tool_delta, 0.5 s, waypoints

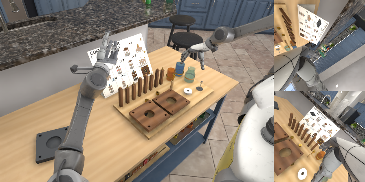R 331 603 944, 0 100 0, -83 0 56, 104, tips 9 -10 133, 25 112 135, 7 113 135, -11 113 131. L -104 359 746, 18 -70 69, -13 -71 -69, 104, tips 9 10 133, 26 -112 135, 6 -113 135, -11 -43 71. Base. Camera 836, 2 65 76, 100 -2 0

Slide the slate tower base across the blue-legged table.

R500500500 L713502334450649410500t500500500m500500500r500500500 B500500500
